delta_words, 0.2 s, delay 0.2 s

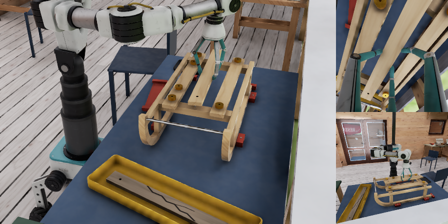R 168 703 1368, 0 100 0, 95 0 -31, 63, tips 0 -38 203, 36 15 199, -31 18 199. Base. Camera 907, 0 54 84, 100 -1 0

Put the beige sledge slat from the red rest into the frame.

R down 4 tipaway 1 cw 1 tipleft 4 close 15t500521496i489485497m509485497 B500500500
